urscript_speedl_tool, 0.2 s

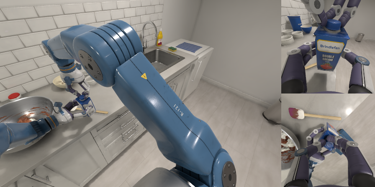R -290 400 422, 1 100 3, 100 -1 1, 10, tips 0 -14 144, 12 5 142, -12 21 147. L -290 471 419, 58 17 79, 81 0 -59, 49, tips 0 35 146, 12 -30 146, -12 -32 146. Camera 614, 1 68 74, 100 -1 0

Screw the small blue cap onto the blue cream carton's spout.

speedl(in_tool([0.000, 0.000, 0.000, 0.00, 0.00, 0.00]), a=5) # right
rq_move(255) # right
set_thumb([0.000, -0.030, 0.015]) # right
set_index([0.000, -0.006, -0.006]) # right
set_middle([0.000, 0.027, 0.015]) # right
speedl(in_tool([0.000, 0.000, 0.000, 0.00, 0.00, 0.00]), a=5) # left
rq_move(185) # left
set_thumb([0.000, 0.000, 0.000]) # left
set_index([0.000, 0.000, 0.000]) # left
set_middle([0.000, 0.000, 0.000]) # left
